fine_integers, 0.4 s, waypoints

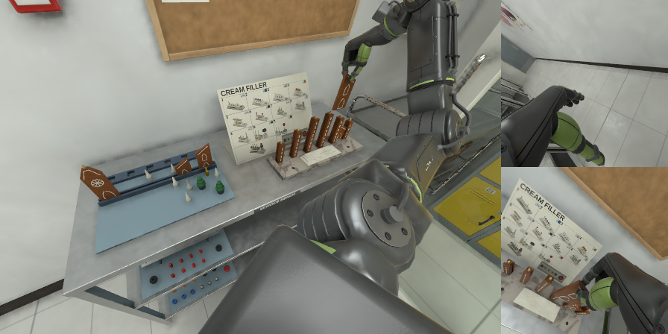R 200 -738 342, 0 1 -100, 90 -43 0, 0, tips 16 37 125, 16 55 126, 7 45 63, -10 43 56, -22 42 51. L 268 482 256, 1 0 -100, -85 -53 -1, 96, tips 15 12 123, 21 -106 124, 4 -106 125, -13 -107 122, -28 -104 102. Base. Head -52 46. Camera 68 -64 565, 43 -55 -72, -79 -61 0
20031,-73822,34190,-26511,-16767,-110,0,1551,3695,12454,1608,5539,12555,679,4458,6310,-981,4302,5612,-2186,4212,5108,26787,48237,25592,-27388,15240,-49,9600,1502,1197,12309,2111,-10565,12424,400,-10619,12530,-1256,-10691,12154,-2815,-10437,10222,0,0,0,-9132,7981

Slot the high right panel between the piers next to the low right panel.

21705,-80120,31901,-26556,-16801,-9,0,1701,4541,12216,1720,4642,12248,676,4460,6303,-991,4325,5605,-2152,4217,5108,26865,48177,25598,-27394,15243,-28,9600,1501,1195,12310,2112,-10563,12425,400,-10616,12531,-1257,-10692,12153,-2816,-10436,10223,22,-10,0,-9124,7980
